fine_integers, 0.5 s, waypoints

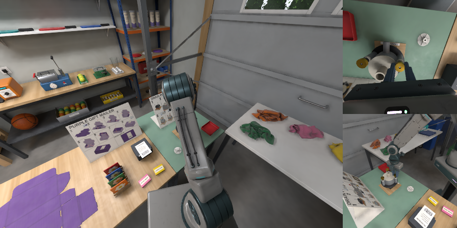R 563 -58 155, 1 0 -100, -63 78 0, 24. Base. Camera 5 135 821, 72 -13 -68, -18 -98 0
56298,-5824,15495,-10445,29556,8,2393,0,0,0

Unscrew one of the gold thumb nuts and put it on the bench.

56255,-5723,15492,-25439,18353,36,0,8,0,2
